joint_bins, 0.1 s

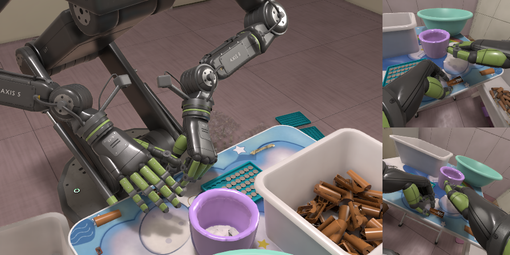R joints -29 43 -14 127 3 -36 59, 334 -215 38, 22 33 -92, 98 -10 20, 26, tips 60 99 76, 24 135 106, 4 145 109, -17 137 104, -41 115 93. L joints 36 13 -88 95 1 -46 100, 342 -168 14, -13 -59 -80, -98 22 0, 5, tips 16 -32 124, 16 -61 125, 6 -44 66, -10 -41 59, -22 -40 53. Torso joints 235. Camera 827 -602 624, -57 57 -59, 71 71 0

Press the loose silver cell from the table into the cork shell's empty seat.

128 128 128 128 128 128 128 0 119 116 129 128 105 126 129 100 106 130 93 114 135 96 125 128 128 128 128 128 128 128 0 128 128 128 128 128 128 128 128 128 128 128 128 128 128 128 128
